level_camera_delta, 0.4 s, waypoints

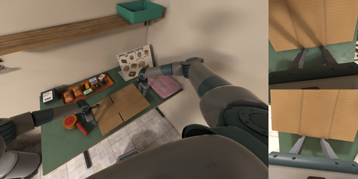R 80 788 573, 2 100 2, -53 0 85, 60. L -345 833 308, -1 100 -1, 53 0 -85, 60. Base. Head -22 52. Camera 1645, 0 79 61, 100 0 0

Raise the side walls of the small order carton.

R480420490498499502499 L535480520500500498499 B500500500 E504499
